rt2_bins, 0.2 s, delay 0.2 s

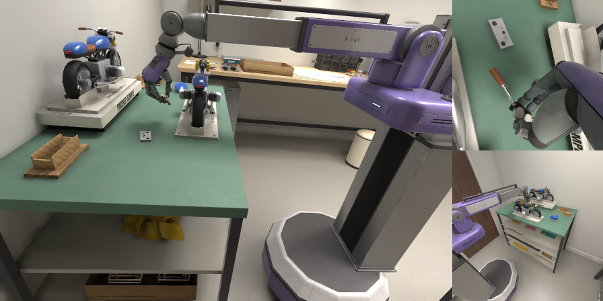R 827 -38 951, -19 -35 -92, 75 55 -36, 17, tips 15 31 122, 24 62 123, 6 62 123, -8 29 65, -17 31 57. Base. Camera 681 779 1201, -11 -87 -48, -99 6 11

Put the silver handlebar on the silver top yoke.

0 134 157 125 134 117 108 252 128 128 129 128 128 128 128 128 128 128 128 128 128 128 128 128 128 128
